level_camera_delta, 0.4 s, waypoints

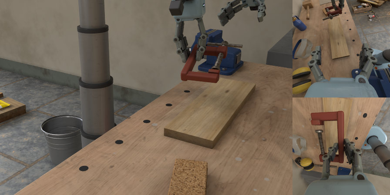R 114 231 792, 12 99 -3, -93 12 35, 17. L 286 186 1036, -49 54 -68, -74 15 65, 104. Camera 393, 0 39 92, 100 0 0

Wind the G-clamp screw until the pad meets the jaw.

R552478574505505495483 L494484441489465534500
